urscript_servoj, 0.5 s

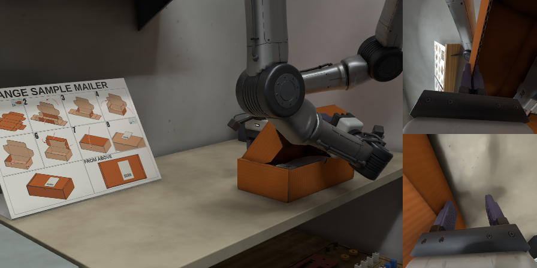R joints 23 13 -72 83 26 -79 -36, 339 -8 857, 1 0 -100, 98 20 1, 59. L joints -5 6 -88 70 -116 -99 19, 160 -45 977, 93 -2 38, 38 8 -92, 2. Torso joints 597. Base. Camera -760 857 1193, 84 -51 -20, -52 -85 -1
servoj([0.3995, 0.2256, -1.2541, 1.4522, 0.4525, -1.3832, -0.6339]) # right
rq_move(94) # right
servoj([-0.0928, 0.0969, -1.5400, 1.2234, -2.0284, -1.7227, 0.3299]) # left
rq_move(249) # left
set_torso([0.597])
set_base([0.000, 0.000, 0.0000])

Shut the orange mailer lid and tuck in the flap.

servoj([0.3972, 0.2252, -1.2537, 1.4554, 0.4522, -1.3856, -0.6279]) # right
rq_move(92) # right
servoj([-0.1365, 0.1528, -1.5090, 1.4388, -1.8845, -1.5813, 0.2586]) # left
rq_move(189) # left
